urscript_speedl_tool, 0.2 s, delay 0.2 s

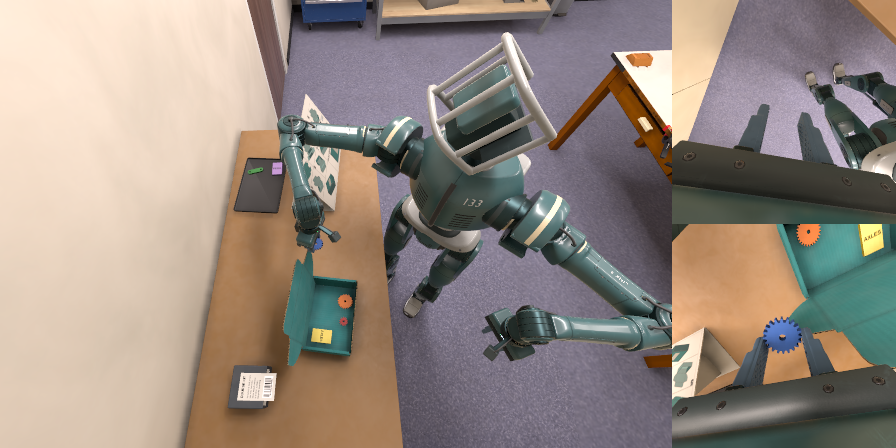R -96 871 393, 0 100 0, -32 0 -95, 41. L 399 879 103, 0 100 0, -34 0 94, 36. Base. Camera 1135, -3 88 47, 100 3 0

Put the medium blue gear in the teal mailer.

speedl(in_tool([0.151, 0.200, 0.085, 0.00, -0.01, -0.20]), a=5) # right
rq_move(173) # right
speedl(in_tool([0.000, 0.000, 0.000, 0.00, 0.00, 0.00]), a=5) # left
rq_move(171) # left
set_base([0.000, 0.000, 0.00])
